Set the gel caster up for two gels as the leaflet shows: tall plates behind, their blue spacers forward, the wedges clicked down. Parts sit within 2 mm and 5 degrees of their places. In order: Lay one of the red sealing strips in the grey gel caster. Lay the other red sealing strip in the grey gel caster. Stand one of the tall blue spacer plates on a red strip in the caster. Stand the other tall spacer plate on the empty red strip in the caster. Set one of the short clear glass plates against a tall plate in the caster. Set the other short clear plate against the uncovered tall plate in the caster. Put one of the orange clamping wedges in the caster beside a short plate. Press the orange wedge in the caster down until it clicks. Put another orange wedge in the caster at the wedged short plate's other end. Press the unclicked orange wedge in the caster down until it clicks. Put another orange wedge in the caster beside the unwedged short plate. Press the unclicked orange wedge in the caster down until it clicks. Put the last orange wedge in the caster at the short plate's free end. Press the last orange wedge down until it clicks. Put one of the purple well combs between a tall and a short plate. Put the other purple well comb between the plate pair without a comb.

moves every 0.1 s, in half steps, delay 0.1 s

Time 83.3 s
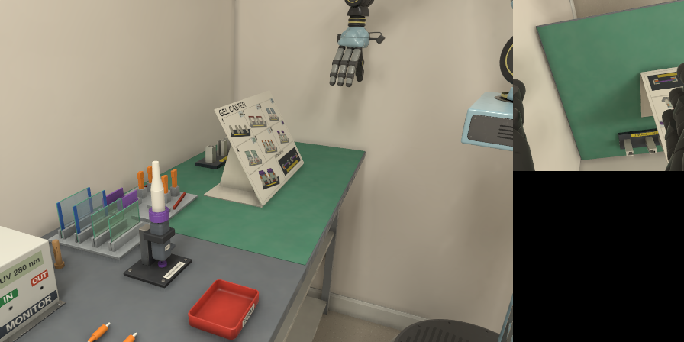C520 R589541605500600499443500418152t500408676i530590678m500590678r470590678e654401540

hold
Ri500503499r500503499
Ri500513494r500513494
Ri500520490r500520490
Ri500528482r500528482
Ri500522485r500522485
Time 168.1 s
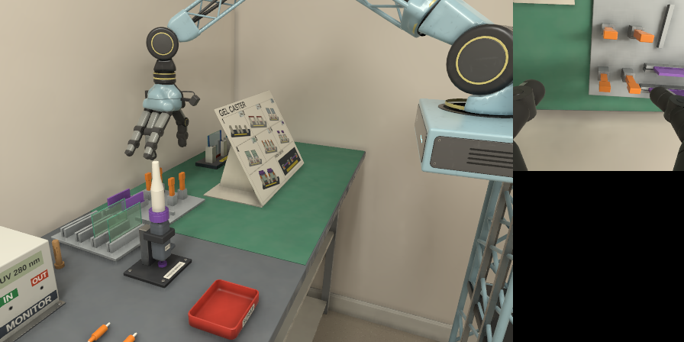C520 R440581504500600499460499409115t500429676i530624657m500568678r470623659e537451519

R484506387e464498446
R484504387500500500500e464498446
R484506387e463502444
R484506387e465502443
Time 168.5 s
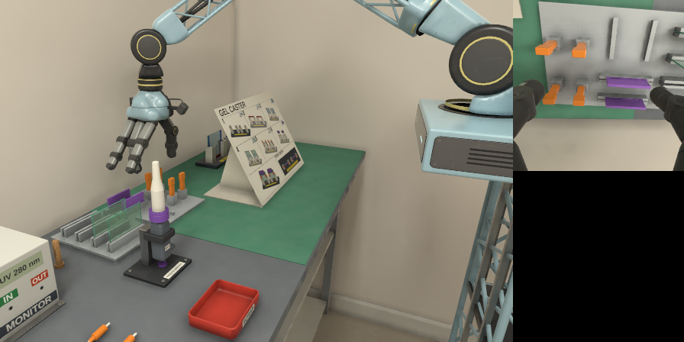C520 R437583481500600499459499409115t500429676i530624657m500568678r470623659e530450508

R484506387500500500500e465506441
R484504387e465508439
R486506387e466510437
R486506391500502500500e469510439
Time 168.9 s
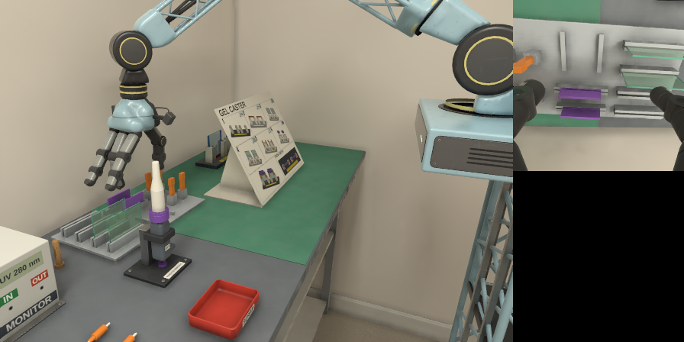C520 R434584459500600500458500409115t500429676i530624657m500568678r470623659e522452495

R486506399e469514443
R489514427
R495522458
R499518486
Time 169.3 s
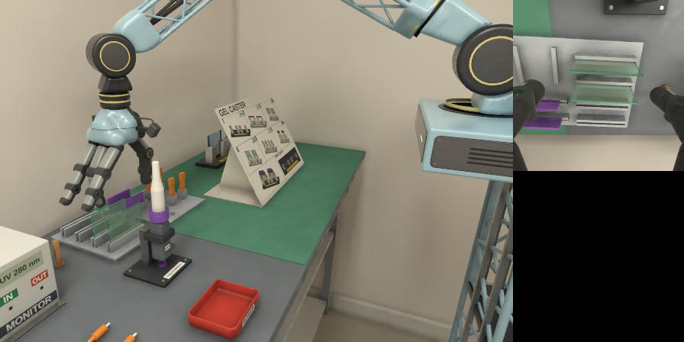C520 R431586441500600500458500409115t500429676i530624657m500568678r470623659e517455486

hold
hold
hold
hold
hold
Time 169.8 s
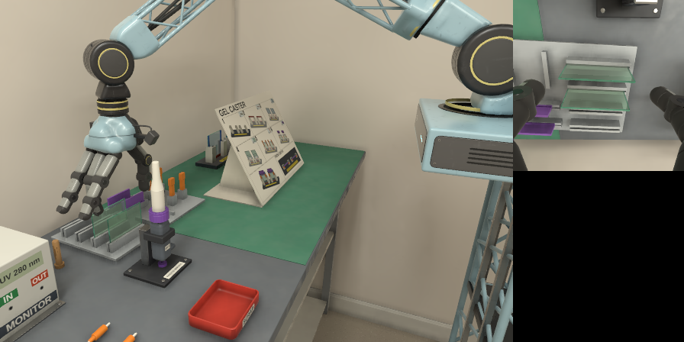C520 R431588440500600500458500409115t500429676i530624657m500568678r470623659e517455486

R500500502
hold
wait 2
R500512500t500502500m500498500r500502498
R500524500m500496500
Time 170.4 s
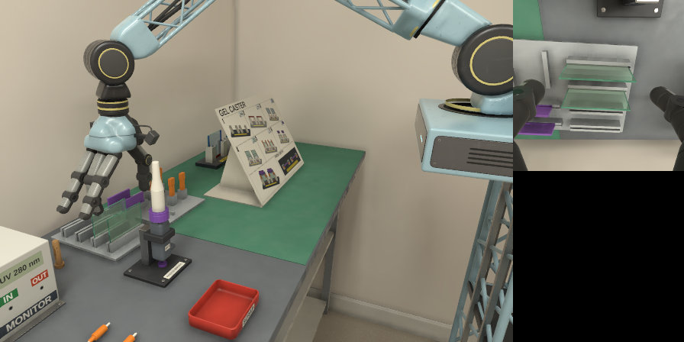C520 R431588440500600500458500409115t500429676i530624657m500568678r470623659e517456486

R500536500502498500500t500505501i500496503m500491501r500499500
R500540500t500502500i500501500m500499500r500503497
R502538500r500505496
R500530500r500505496
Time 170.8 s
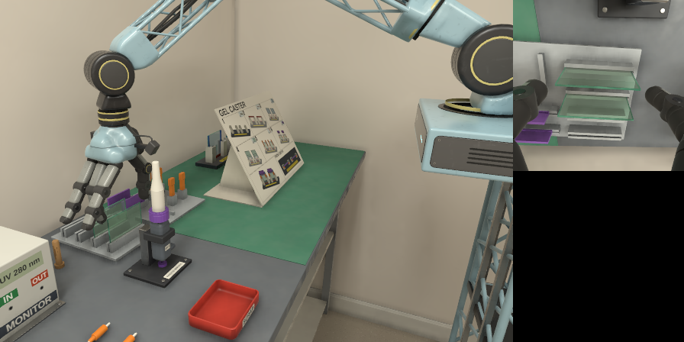C520 R431594440500600500458501409106t500432676i530623658m500562678r470619662e515459485

R500514500r500504496
Rr500501499
Rr500501499
Rr500503497
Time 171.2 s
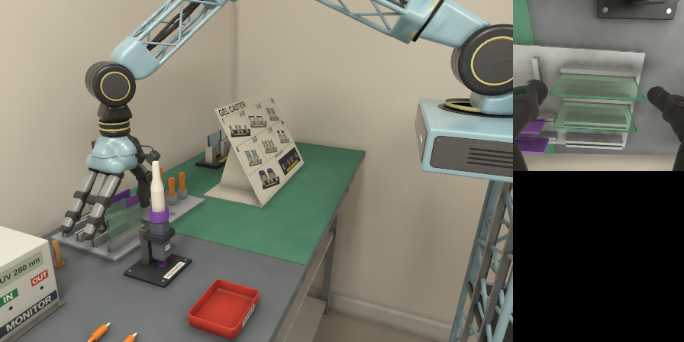C520 R431598440500600500458501409109t500432676i530625657m500565678r470622659e514461485

hold
Rt500504500m500496500r500502498
Rt500505500m500494500
hold
Rt500503500m500494500
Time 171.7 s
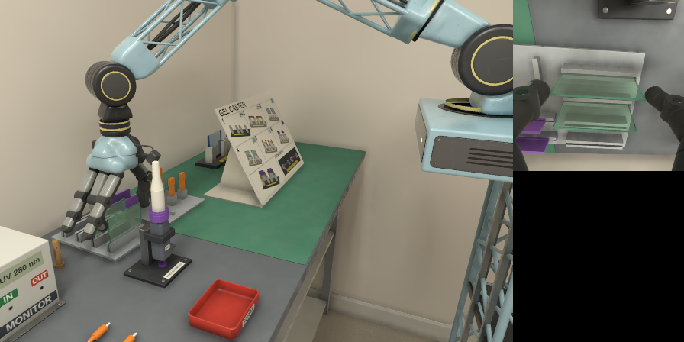C520 R431598440500600500458501409101t500436676i530625657m500560678r470622660e514461485

R500500500t500502500m500494500
Rt500502500
Rt500499500m500498500
Rt500503500i500497503m500494500r500501499
Rt500506501i500493506m500489500r500497502
Rt500508501i500493506m500487500r500493505
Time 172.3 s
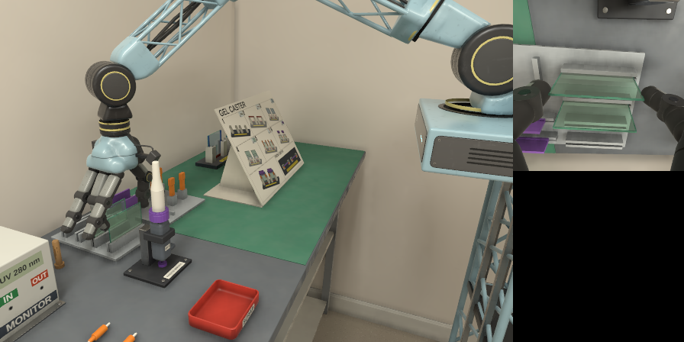C520 R431598440500600501458501409096t500437676i530623659m500556678r470620661e514461485

R500494500t500510501i500492506m500486500r500492506
R500482502t500510500i500492506r500495504
R501462506i500492506r500498501
R502440514i500492505
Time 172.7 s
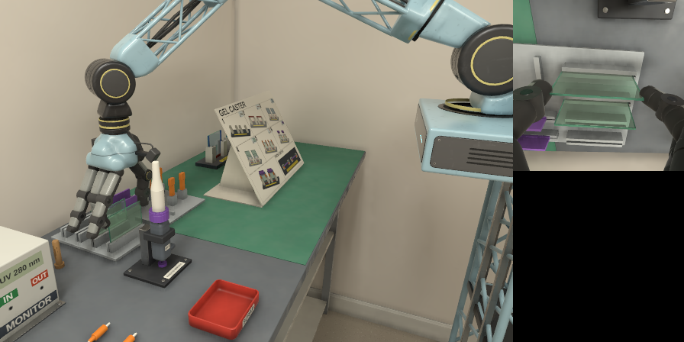C520 R431595440500600501458501409095t500438676i530613666m500556678r470608670e515459485

R505436538i500492505m500486499e528464530
R507448574i500492505r500502498e534470551
R511470604i500492505e536480563
R511484616i500492504e534488565
